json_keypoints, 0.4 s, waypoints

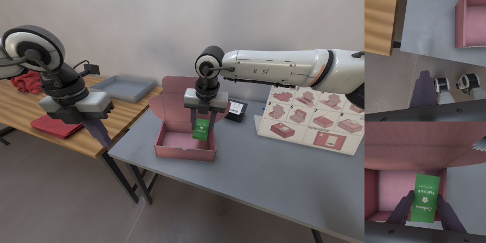R 517 -78 901, 16 -4 -99, -24 -97 0, 54. L 408 241 941, 7 0 -100, 0 -100 0, 0. Base. Head 0 40. Camera 155 0 1237, 77 0 -64, 0 -100 0
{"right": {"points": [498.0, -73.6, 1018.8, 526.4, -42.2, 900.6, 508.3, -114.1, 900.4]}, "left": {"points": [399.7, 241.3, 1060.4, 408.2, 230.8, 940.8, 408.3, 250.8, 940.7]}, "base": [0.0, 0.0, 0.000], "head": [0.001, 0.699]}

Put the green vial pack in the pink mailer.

{"right": {"points": [504.6, -61.3, 1015.4, 529.1, -30.4, 897.4, 521.8, -95.7, 897.1]}, "left": {"points": [399.7, 241.6, 1060.2, 408.2, 231.0, 940.5, 408.2, 251.0, 940.4]}}
